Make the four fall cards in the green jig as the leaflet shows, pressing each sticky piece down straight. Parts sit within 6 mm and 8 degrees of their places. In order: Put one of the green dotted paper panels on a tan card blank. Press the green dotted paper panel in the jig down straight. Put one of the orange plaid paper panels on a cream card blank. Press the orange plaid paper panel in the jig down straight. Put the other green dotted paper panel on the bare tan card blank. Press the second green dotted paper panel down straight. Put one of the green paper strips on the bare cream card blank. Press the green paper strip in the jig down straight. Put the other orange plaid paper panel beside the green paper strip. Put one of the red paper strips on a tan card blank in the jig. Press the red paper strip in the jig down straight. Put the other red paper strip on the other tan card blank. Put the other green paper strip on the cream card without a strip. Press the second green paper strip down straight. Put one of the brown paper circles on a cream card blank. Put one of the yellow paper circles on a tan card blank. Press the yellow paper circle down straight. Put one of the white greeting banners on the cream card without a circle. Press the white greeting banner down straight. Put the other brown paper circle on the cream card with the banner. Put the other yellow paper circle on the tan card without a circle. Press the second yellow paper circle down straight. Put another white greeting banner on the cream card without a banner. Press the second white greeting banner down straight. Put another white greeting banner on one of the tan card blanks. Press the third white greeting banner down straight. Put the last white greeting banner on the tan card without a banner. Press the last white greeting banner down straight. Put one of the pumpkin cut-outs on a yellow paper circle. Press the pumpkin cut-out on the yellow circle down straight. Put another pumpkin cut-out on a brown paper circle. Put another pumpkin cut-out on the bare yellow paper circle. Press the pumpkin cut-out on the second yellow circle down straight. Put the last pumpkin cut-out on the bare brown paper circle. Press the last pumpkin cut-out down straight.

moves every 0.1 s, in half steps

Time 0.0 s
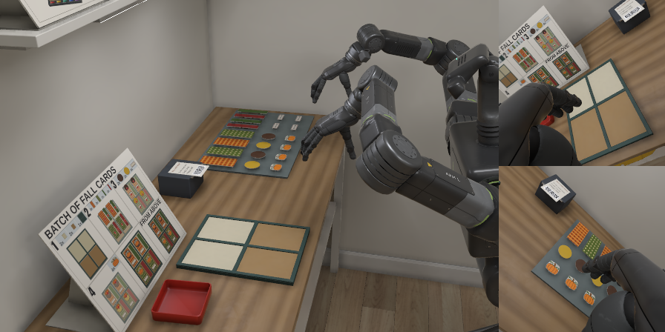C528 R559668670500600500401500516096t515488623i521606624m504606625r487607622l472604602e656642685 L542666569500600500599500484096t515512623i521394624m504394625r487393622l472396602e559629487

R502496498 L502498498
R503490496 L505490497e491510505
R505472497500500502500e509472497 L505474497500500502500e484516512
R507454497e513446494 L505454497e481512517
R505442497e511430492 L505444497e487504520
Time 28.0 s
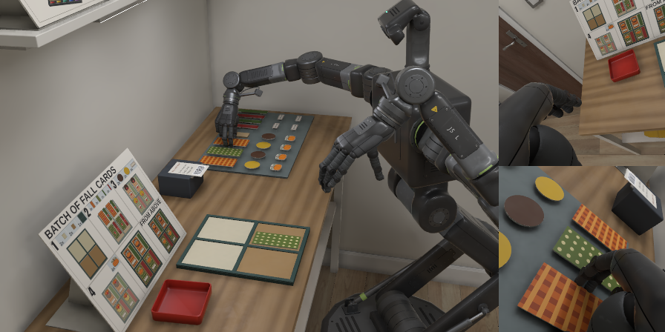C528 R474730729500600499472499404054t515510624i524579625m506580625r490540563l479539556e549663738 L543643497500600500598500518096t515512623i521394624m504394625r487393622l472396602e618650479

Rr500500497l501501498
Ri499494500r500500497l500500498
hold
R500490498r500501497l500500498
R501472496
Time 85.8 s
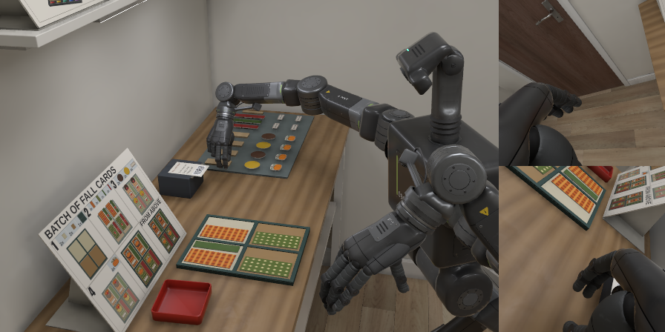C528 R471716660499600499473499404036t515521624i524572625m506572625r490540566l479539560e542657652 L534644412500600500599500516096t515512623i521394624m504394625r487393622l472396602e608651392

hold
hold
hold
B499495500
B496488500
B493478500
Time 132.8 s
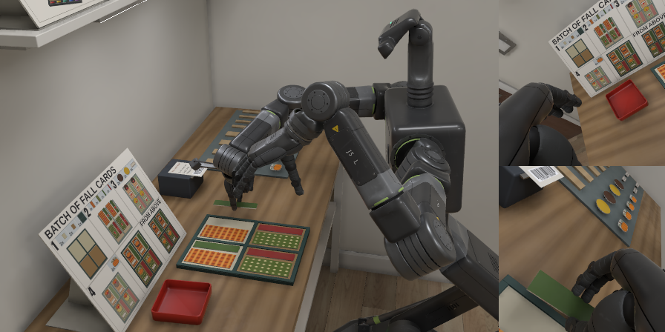C528 R479719599500600501517499598023t514527624i523565625m506565625r490543556l478542550e524657633 L500644489500600500599500483096t515512623i521394624m504394625r487393622l472396602e565651450

B508553465
B507548468
B506541473
B505532479
B503521486
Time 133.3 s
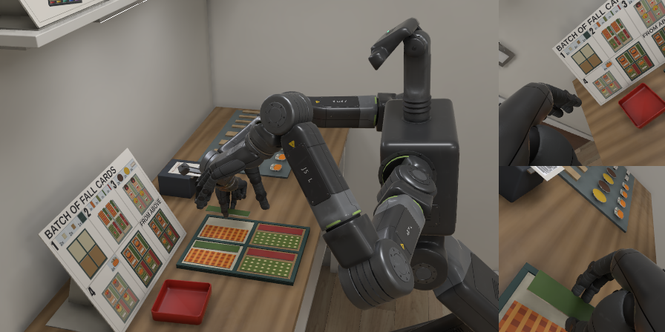C528 R474719590501600501527499596023t514527624i523565625m506565625r490543556l478542550e523657620 L484644479500600500596500474096t515512623i521394624m504394625r487393622l472396602e543650433

B502511493
hold
hold
hold
hold
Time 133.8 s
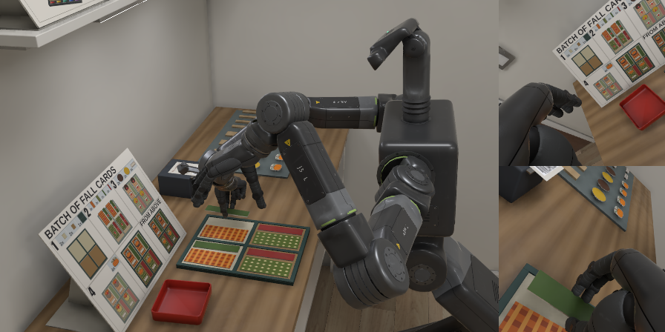C528 R474719591500600501528499596023t514527624i523565625m506565625r490543556l478542550e522657619 L483643480500600500596500473096t515512623i521394624m504394625r487393622l472396602e541650431

hold
hold
hold
R504498503t502512497m500494497
hold
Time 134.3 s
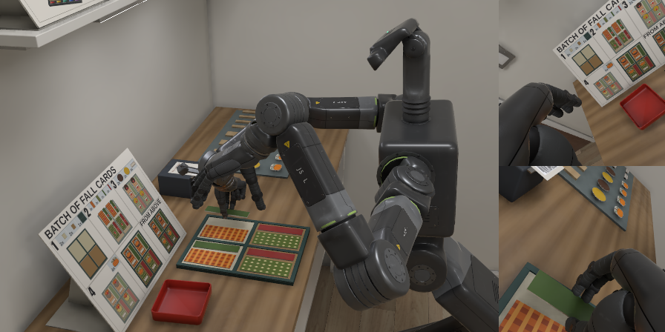C528 R474719590500600501528499596023t514526624i523565625m506565625r490543556l478542550e522657618 L483644479500600500596500473096t515512623i521394624m504394625r487393622l472396602e541650431

hold
R506518513500496500500e502518514
R509538524500492500500e502534525
R509548524500492500500e504538525
R504540513t501510498i500496499m500496499
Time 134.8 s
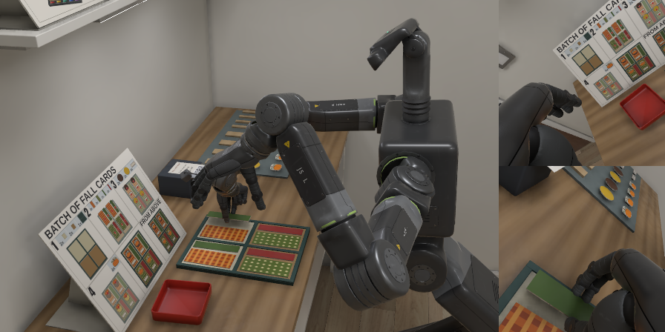C528 R475726594501600501524499597023t515526625i523565625m506564625r490543556l478542550e523662622 L483644479500600500596500473096t515512623i521394624m504394625r487393622l472396602e541650431

R503524505t500503500i500499500m500499500
Rt500499500i500501500m500501500
Rt500499500i500501500m500501500
Rt500498500i500502500m500502500
Rt500498500i500503500m500502500
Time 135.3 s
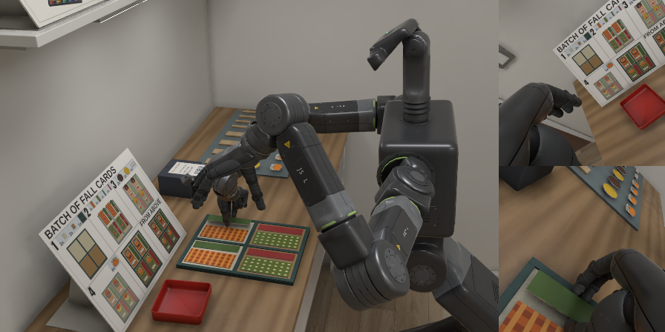C528 R475728594501600501524499597028t515524625i523567625m507567625r490543556l478542550e523664622 L483644479500600500596500473096t515512623i521394624m504394625r487393622l472396602e541651431

Rt500496500i500504500m500504500
Rm500504500r500498502l500498502
Rt500498500i500502500r500499504l500499503
Rt500500499i500501500m500502500r500498507l501498506
Rl501499503
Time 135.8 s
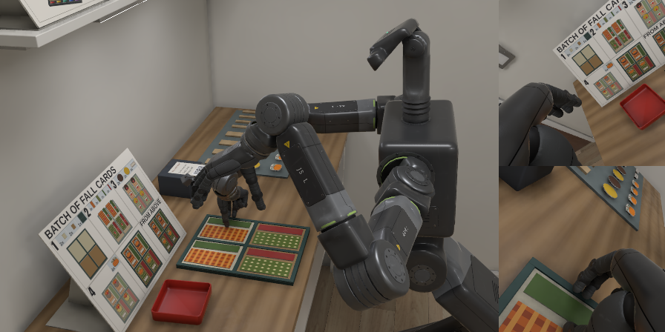C528 R475728594501600501524499597035t515521624i523571625m507571625r490541561l478540555e523664622 L483644479500600500596500473096t515512623i521394624m504394625r487393622l472396602e541651431

Rt500501500r500500504l501498504
Rr500500502l501499503
Ri500501500r500500502
Rr500500502l500500502
Rr500500502
R503494496498500502500l500500501
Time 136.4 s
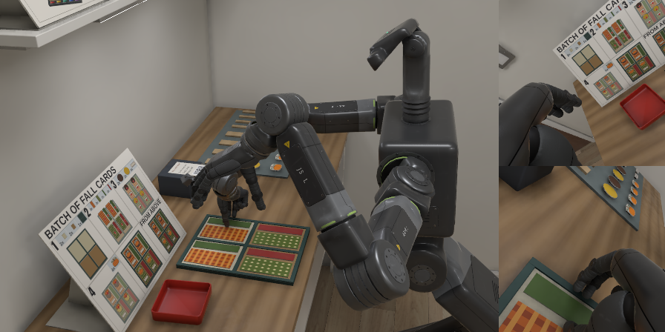C528 R475728594501600501524499597035t515522625i523572625m507571625r490541565l479539559e523664622 L483644479500600500596500473096t515512623i521394624m504394625r487393622l472396602e541651431

R500486490496498501500r500499501
R497484481491500503500
R495490469487500504500
R496502471490500502500
R499514482494500501500
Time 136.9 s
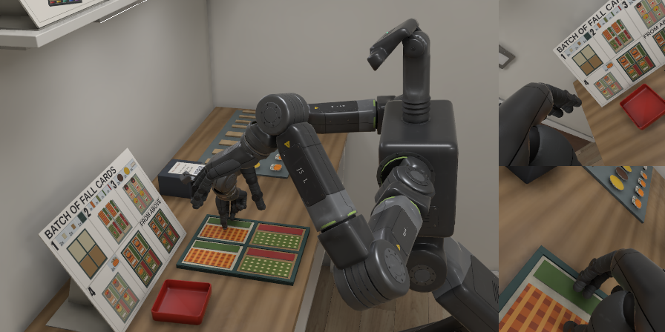C528 R474727588499600494523506597035t515522625i523572625m507571625r490540566l479539559e522664621 L483644479500600500596500473096t515512623i521394624m504394625r487393622l472396602e541651431

R501516496
hold
hold
hold
R501478506500498500500t500497500i501503501m500503501
R498456512500494500500t500492500i501510501m500510501
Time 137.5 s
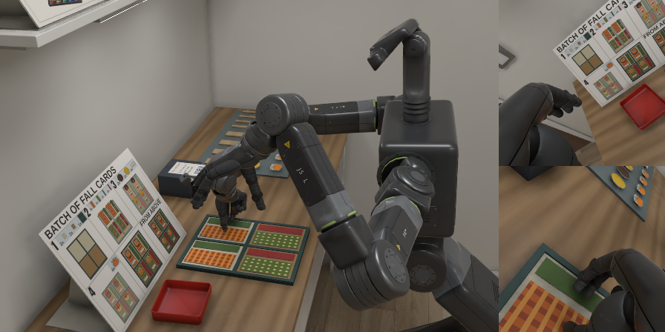C528 R473726588499600494523506597037t515521625i524573626m507573626r490540566l479539559e522665620 L483644479500600500596500473096t515512623i521394624m504394625r487393622l472396602e541651431

R493446531500484500500t500487500i501514500m500514500
R488456551500474500500
R481466570500466500500i500505499e511464560
R478472580500462500500e516464567
R478474582500460500500
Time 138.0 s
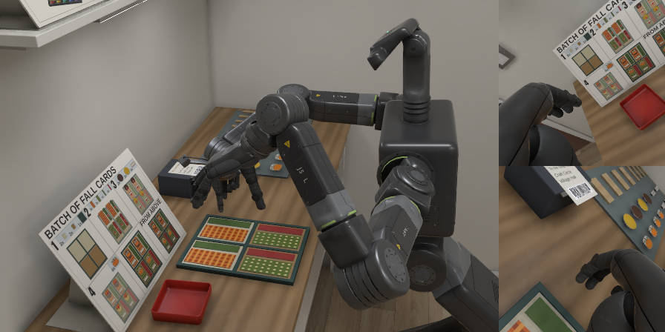C528 R469717602500600494498506600062t515509625i524585625m507586625r490540566l479539559e524656633 L483644479500600500596500473096t515512623i521394624m504394625r487393622l472396602e541650431

R477476584502458500500
R480476582502458500500
R481476584502458500500
R483476586500460502500
R486478591500460502500e542478573
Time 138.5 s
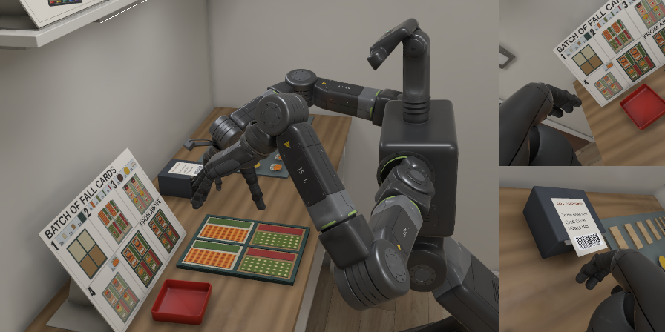C528 R464712623502600495463505593062t515509625i524585625m507586625r490540566l479539559e531651651 L483644479500600500596500473096t515512623i521394624m504394625r487393622l472396602e541650431

R491480598502460502500e547480574
R497480603502458502500e555486577
R502484606502458500500e565492579
R507486612500460500500e568496575
R513490613500462502500e572502572
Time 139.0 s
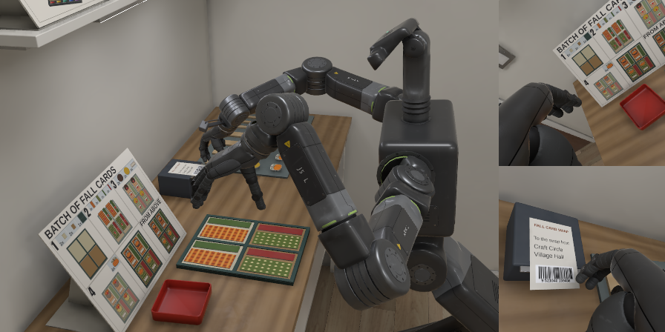C528 R463708646503600497435504576062t515509625i524585625m507586625r490540566l479539559e545648669 L483644479500600500596500473096t515512623i521394624m504394625r487393622l472396602e541650430

R517494614502464502500e573506566
R522494610502464502500e570506557
R524496607502468502500
R527496603500472502500
R529502601500474502500
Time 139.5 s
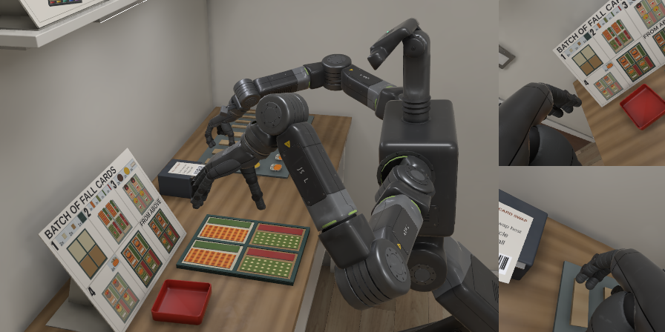C528 R468708675503600498415503553062t515509625i524585625m507586625r490540566l479539559e563650683 L483644479500600500596500473096t515512623i521394624m504394625r487393622l472396602e541651430

R532502598502474502500
R534502596502476502500
R538502595502480502500e555506523
R543504593500482502500
R547506592500484502500
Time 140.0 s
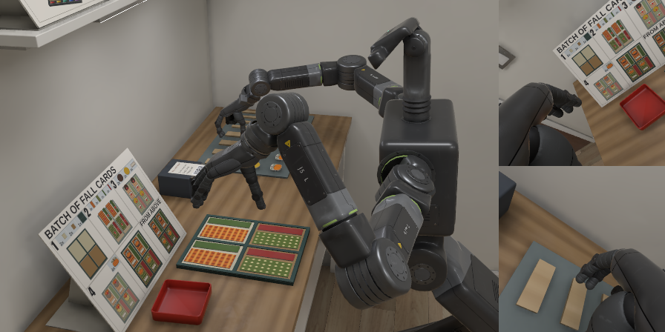C528 R477709699501600499407501536062t515509625i524585625m507586625r490540566l479539559e576653690 L483644479500600500596500473096t515512623i521394624m504394625r487393622l472396602e541650430

R553510593500486500500
R557510594502488502500
R561510592502488502500
R569512593
R573514590500494502500
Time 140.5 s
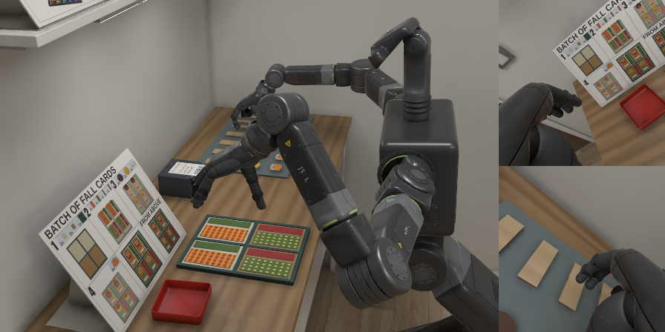C528 R490712720500600500404500528062t515509625i524585625m507586625r490540566l479539559e588657693 L483644479500600500596500473096t515512623i521394624m504394625r487393622l472396602e541650430

R579518591
R578518587e540506504
R568516573502500500500
R552510554
R530504531
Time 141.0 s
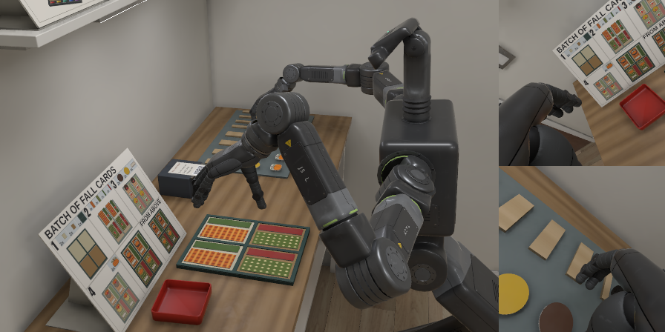C528 R508716740499600500404499526062t515509625i524585625m507586625r490540566l479539559e596659694 L483643480500600500596500473096t515512623i521394624m504394625r487393622l472396602e541651430

hold
hold
hold
hold
hold
R499498496
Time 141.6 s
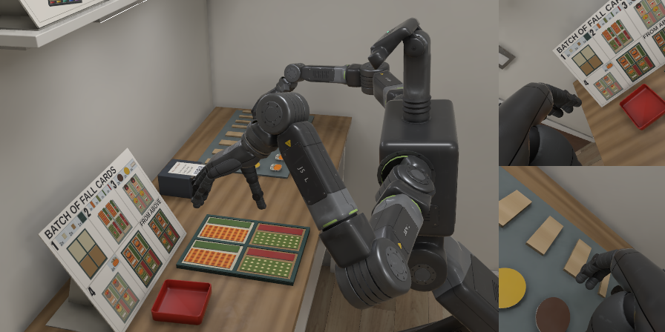C528 R508716741499600500404499526062t515509625i524585625m507586625r490540566l479539559e597659694 L483644480500600500596500473096t515512623i521394624m504394625r487393622l472396602e541651430

hold
hold
hold
R502518498
R505538497
R507554495
